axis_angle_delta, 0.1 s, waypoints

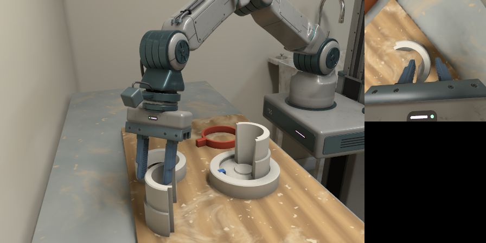R 650 409 97, 18 23 -96, 81 -59 1, 43. Base. Camera 703 919 416, -19 -90 -39, -97 22 -3

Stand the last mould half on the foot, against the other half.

position: 0.1 0.2 -0.7; rotation: 0.08 0.19 -0.98 0.3
base: 0.0 0.0 0.0
